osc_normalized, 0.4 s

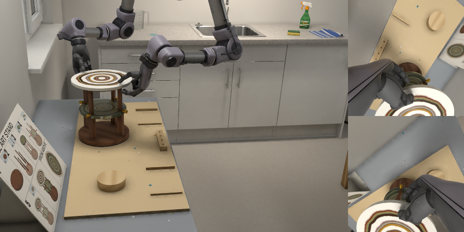R 406 -116 1071, 25 90 -37, -8 -36 -93, 27, tips 15 26 125, 22 68 125, 5 68 126, -11 40 66, -27 38 59. L 369 129 1072, 52 -78 -36, 18 -31 93, 27, tips 15 -26 124, 22 -67 125, 5 -67 126, -11 -40 66, -27 -38 59. Base. Camera 1295 1433 1629, -62 -67 -39, -74 67 3

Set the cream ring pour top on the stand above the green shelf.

[-0.071, -0.328, 0.124, 0.000, 0.000, 0.000, 0.45, 0.000, 0.000, 0.000, 0.000, 0.000, 0.000, 0.000, 0.000, 0.000, 0.000, 0.000, 0.000, 0.000, 0.000, 0.000, -0.173, 0.332, 0.124, -0.001, -0.001, -0.014, 0.44, 0.000, 0.000, 0.000, 0.000, 0.000, 0.000, 0.000, 0.000, 0.000, 0.000, 0.000, 0.000, 0.000, 0.000, 0.000, 0.000, 0.000, 0.000]
